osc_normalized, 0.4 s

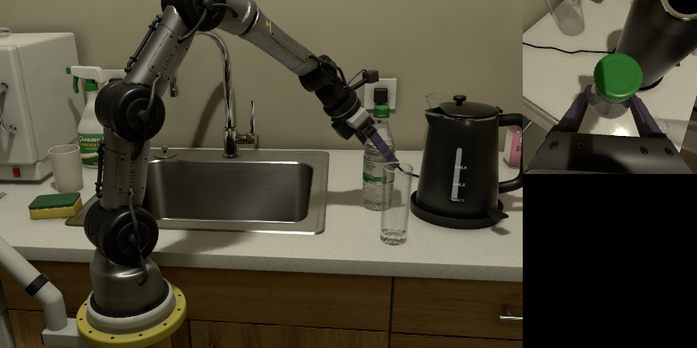R 368 -424 280, 29 -56 -77, -89 -45 0, 63. Camera -703 -328 642, 93 14 -35, 14 -99 -3

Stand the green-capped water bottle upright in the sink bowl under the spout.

[0.001, 0.007, 0.091, 0.000, 0.000, 0.000, -0.32]
